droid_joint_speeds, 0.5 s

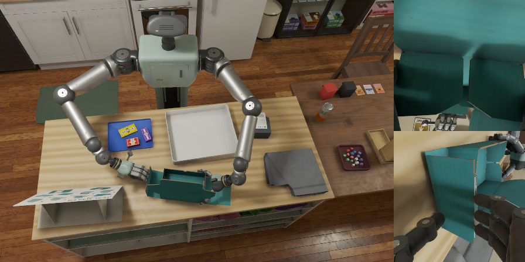R joints 90 58 -110 97 -19 25 62, 617 -152 90, 27 79 -55, 8 55 83, 37, tips 0 -28 145, 23 27 146, 0 27 146, -23 27 146. L joints 91 33 -120 59 -29 56 -43, 662 153 40, -6 -75 -66, 100 -8 0, 126, tips 0 88 137, 23 -77 145, 0 -83 140, -23 -83 140. Torso joints 684. Base. Camera 1189 31 1584, -49 7 -87, 6 100 4

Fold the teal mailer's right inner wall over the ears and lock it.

[-0.04, 0.00, 0.00, -0.03, 0.06, 0.04, -0.01, 0.70, 0.000, 0.000, 0.000, 0.000, 0.000, 0.000, 0.000, 0.000, 0.000, 0.000, 0.000, 0.000, 0.00, 0.00, 0.00, 0.00, 0.00, 0.00, 0.00, 0.00, 0.000, 0.000, 0.000, 0.000, 0.000, 0.000, 0.000, 0.002, 0.001, 0.000, 0.002, 0.001, 0.000, 0.000, 0.000, -0.002]
